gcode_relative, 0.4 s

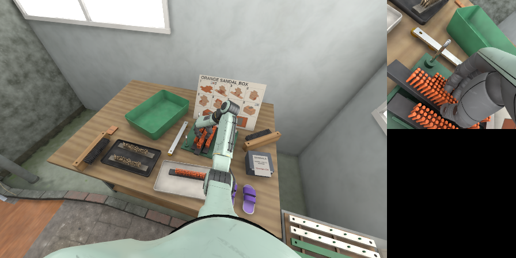R 646 262 72, 5 -2 -100, -12 99 -3, 15, tips 20 39 148, 30 73 149, 8 73 149, -14 52 68. Base. Head 28 48. Camera 99 37 784, 59 31 -74, 47 -88 0

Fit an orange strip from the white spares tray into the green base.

G91 G1 X3.9 Y-4.6 Z-0.9 A4.7 B1.3 C-0.4 S0.0
